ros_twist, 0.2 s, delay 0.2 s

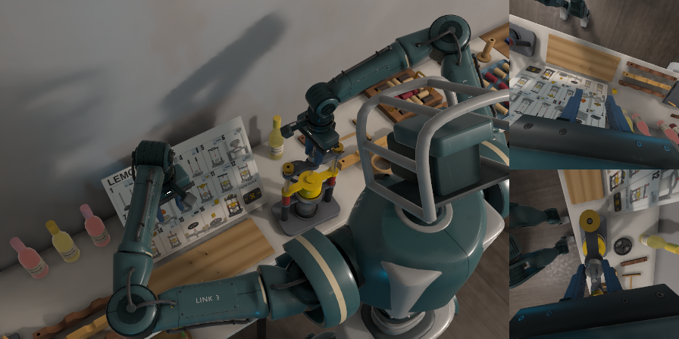R 384 -39 288, 0 0 -100, 100 6 0, 29. L 399 361 332, 0 0 -100, -9 100 0, 42. Base. Camera -216 492 1321, 50 -29 -81, -52 -86 -1

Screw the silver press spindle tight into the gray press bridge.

right_twist: {linear: {x: -0.001, y: -0.001, z: 0.002}, angular: {x: 0.00, y: 0.00, z: -0.02}}
right_gripper: {position: 0.044}
left_twist: {linear: {x: 0.000, y: 0.000, z: 0.000}, angular: {x: 0.00, y: 0.00, z: 0.00}}
left_gripper: {position: 0.042}
cmd_vel: {linear: {x: 0.000, y: 0.000}, angular: {z: 0.00}}
